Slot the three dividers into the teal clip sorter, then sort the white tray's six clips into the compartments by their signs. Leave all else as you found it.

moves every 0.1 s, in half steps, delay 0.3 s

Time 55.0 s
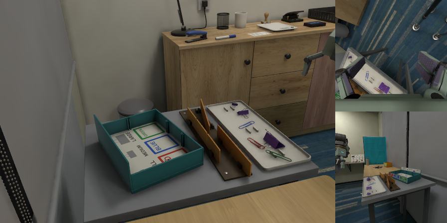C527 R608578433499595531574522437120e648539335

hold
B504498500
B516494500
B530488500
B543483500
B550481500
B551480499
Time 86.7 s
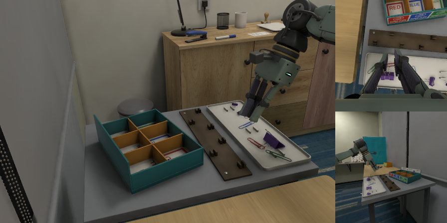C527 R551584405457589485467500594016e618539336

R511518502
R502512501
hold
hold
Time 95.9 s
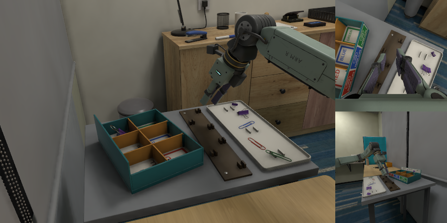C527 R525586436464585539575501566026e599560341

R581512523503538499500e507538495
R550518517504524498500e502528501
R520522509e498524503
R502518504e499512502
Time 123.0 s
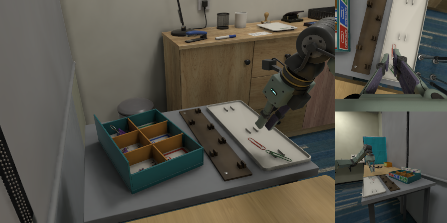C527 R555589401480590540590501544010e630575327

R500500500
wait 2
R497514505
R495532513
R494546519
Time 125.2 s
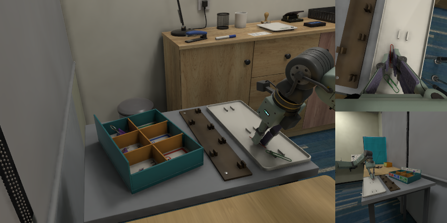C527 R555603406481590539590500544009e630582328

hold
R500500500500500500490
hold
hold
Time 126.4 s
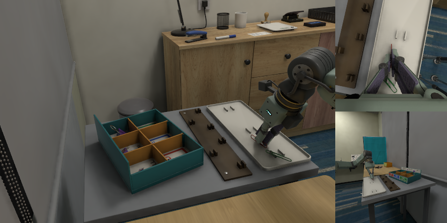C527 R556603407481590539590500544001e631583328

R501444503
R499464502
R500482500
hold
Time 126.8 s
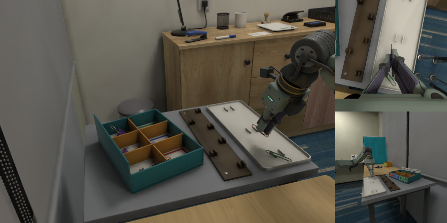C527 R556593406481590539590500544001e629576327

hold
hold
hold
R488500498500492500500
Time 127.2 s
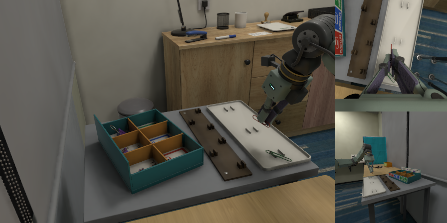C527 R556588407481590539590500544001e627573328

R473500494501480498500
R453500489502462497500
R438500488504450498500
R430500485504444498500
R430500485504442498500e473470510
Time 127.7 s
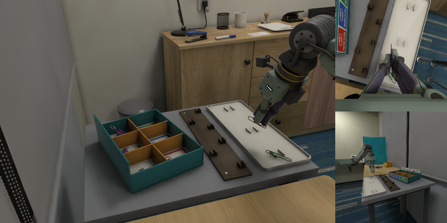C527 R552588406478590537585498553001e627572328

R428498484504440498500e471470511
R428498484503440499500e466466515
R428500484504440500500
R428500484504440500500
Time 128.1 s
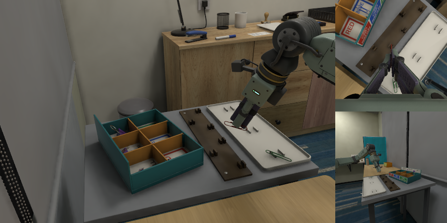C527 R537588403467590528556494583001e622565329

R428498484504440500500
R430498485504442500500
R428500484505442503500
R428504484505442503500
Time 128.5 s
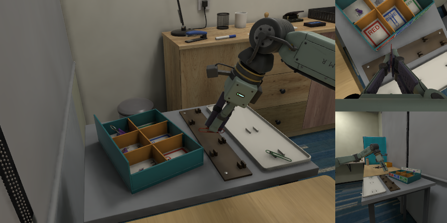C527 R524588399459590516519491598001e614558333

R433518485505444503500
R439536486503448502500
R459550491501466503500
R483554497501484503500
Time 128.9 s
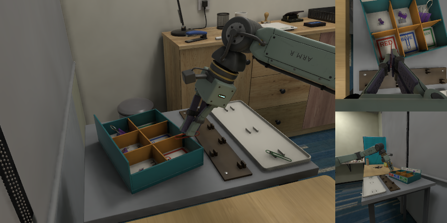C527 R507588395455589499472486595001e604552339

R496542500
R500530500
R502514501
R502504501
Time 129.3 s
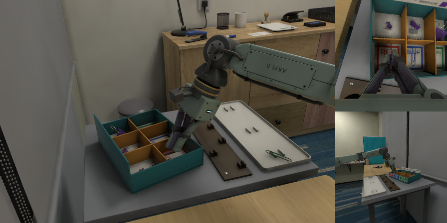C527 R499599393455589491452485586001e597554343

hold
hold
R500500500500500500513
hold
hold
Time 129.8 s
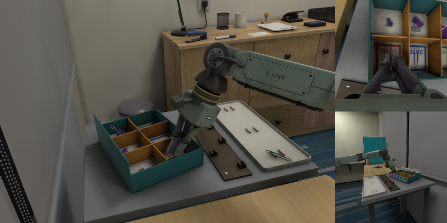C527 R499602394455589491452485587001e597556343

hold
hold
hold
R500490500
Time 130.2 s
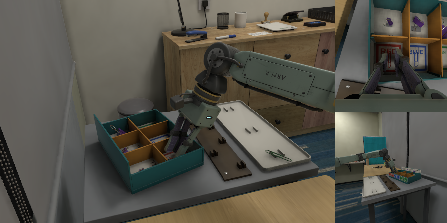C527 R499602394455589491452485587019e597556343

R500472500
R514452499500508496500
R539436500502522488500
R566444501503534479500e528486484
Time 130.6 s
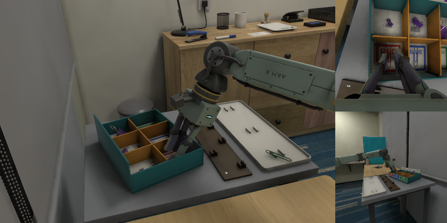C527 R500600394455589491452485587019e597555343

R586468503502544473500
R596490502501550470500
R599498499497552468500
R601500500495552469500
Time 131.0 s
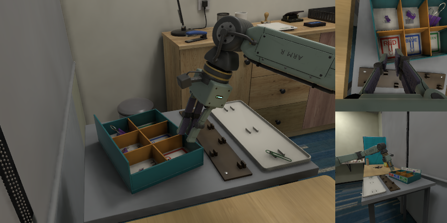C527 R510588394464593500468488594019e601551341

R601502500493552468500
R604502500488552468500e524468495
R602500499485552470500e531438502
R596502497485546473500e529440505
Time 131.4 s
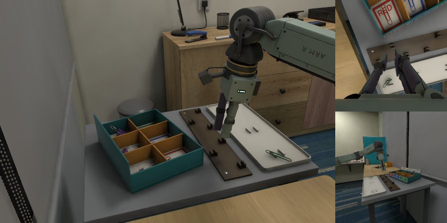C527 R531588394486599507503493600019e608551337

R584510495486538476500e521470500
R566516494489528482500e514490496
R538522494
R516520496499504497500
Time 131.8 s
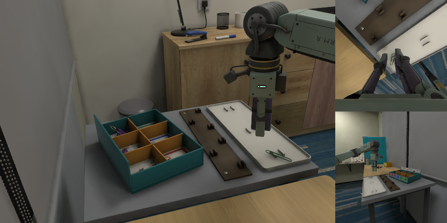C527 R552588394507600498538499593019e614542336

hold
R501502498
hold
hold
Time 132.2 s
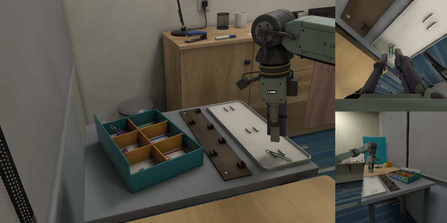C527 R560592393512599494546500589019e617541335

hold
R496514502
R493530505
R491544504
R491548504
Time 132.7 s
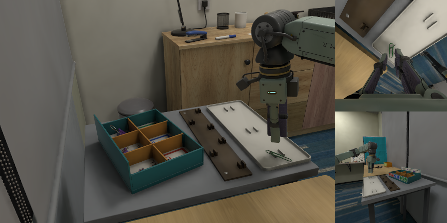C527 R560592393512599494546500589019e617541335

R495538504
R499526502
R500512500
hold
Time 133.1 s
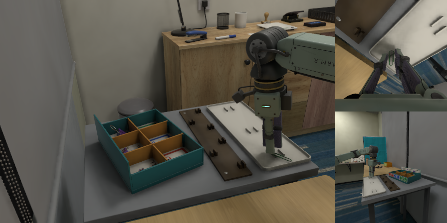C527 R558601394513599494546500589019e615545335

R500500500
hold
R500500500500500500481
R500500500
hold
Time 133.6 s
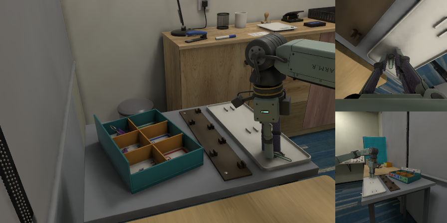C527 R558604394512599494546500589019e614547335

hold
hold
hold
hold
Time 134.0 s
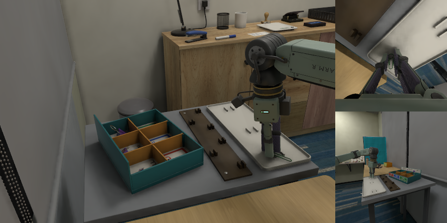C527 R558604394513599494546500589014e614547335

hold
R500498500
R500482500
R500464500
R500446500
R500436500
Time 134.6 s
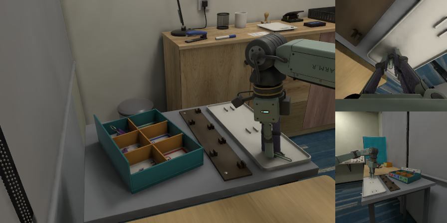C527 R558604394513599494546500589013e614547335

R500448500
R500468500
R500486500
R500496500
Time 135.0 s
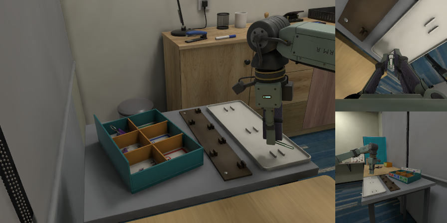C527 R558595394512599494546500589013e615541336

hold
hold
R484498507498508499500
R463496516500518500500
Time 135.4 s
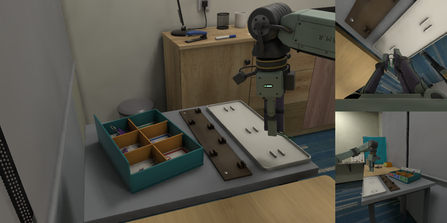C527 R558588394512599494546500589013e615539337

R436496530500532500500
R415494539499542502500
R405492545499548502500
R401490547499550502500
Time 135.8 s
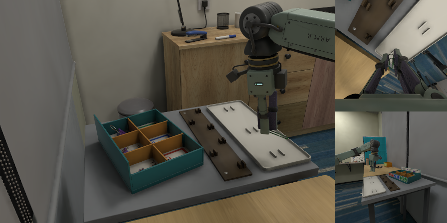C527 R552588396512599492554500584013e611539339

R400490549499550502500
R399490548501550503500
R401492547501550503500
R401492547501550503500
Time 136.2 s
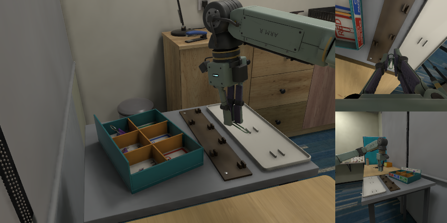C527 R532586406509599488580500560013e593540350

R399492548501550503500
R400492546499550502500
R401490547499550502500
R401492547501550503500
